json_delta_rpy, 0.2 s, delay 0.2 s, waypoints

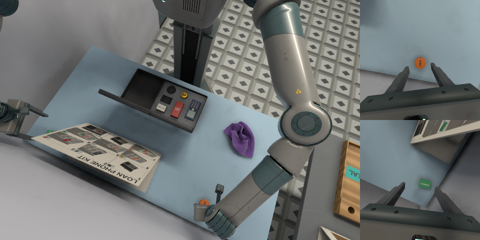R 721 -427 102, -1 1 -100, 95 31 -1, 102. L 732 391 73, 0 0 -100, -34 94 0, 74. Base. Camera 684 223 903, -30 -10 -95, -40 92 3

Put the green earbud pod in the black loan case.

{"right": {"position": {"x": 10.4, "y": -5.6, "z": -28.6}, "rotation": {"roll": -0.5, "pitch": -0.4, "yaw": -4.0}}, "left": {"position": {"x": 0.3, "y": -0.1, "z": -0.5}, "rotation": {"roll": 0.1, "pitch": 0.0, "yaw": 0.0}}, "base": {"forward": 0.1, "left": -0.3, "turn_left": 0.0}}
